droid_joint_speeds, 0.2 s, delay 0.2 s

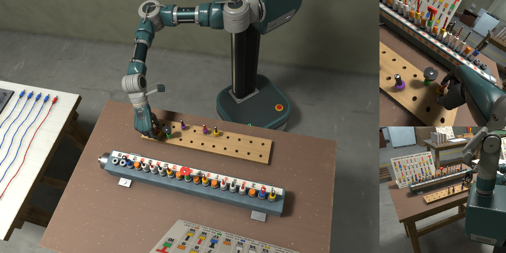R joints 94 135 -98 99 101 -49 -3, 197 -638 836, 13 20 -97, 82 -58 -1, 15, tips 15 26 124, 15 69 125, 6 43 74, -10 40 66, -21 39 59. Torso joints 571. Base. Camera 808 -673 1874, -47 13 -87, 49 86 -13

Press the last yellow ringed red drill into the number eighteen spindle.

[0.00, 0.00, -0.02, 0.01, -0.01, 0.02, 0.01, 0.92, 0.001, 0.007, 0.000, 0.000, -0.011, 0.000, 0.000, 0.000, 0.000, 0.000, 0.000, 0.000, 0.000, 0.000, 0.000, 0.000, 0.000, 0.000, 0.00]
